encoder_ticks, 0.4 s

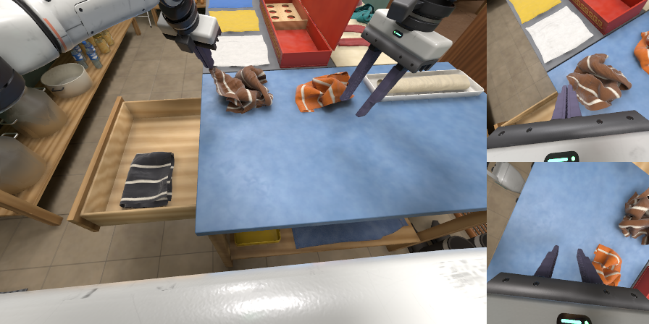R joints 91 55 -78 90 98 -98 -74, 495 -300 936, 0 14 -99, 94 34 5, 47. L joints 93 10 -91 52 79 -63 21, 723 46 922, 50 -17 -85, -40 -91 -5, 1. Torso joints 292. Base. Head -5 56. Camera 141 -6 1248, 56 -5 -83, -9 -100 0
3088,2679,1157,3068,3158,932,1203,47,3107,2165,1016,2644,2945,1335,2282,1,292,0,0,2048,1991,2685

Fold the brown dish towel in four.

3050,2739,1184,3089,3234,980,1225,47,3191,2231,1016,2783,3008,1270,2235,0,291,0,0,2048,1991,2685
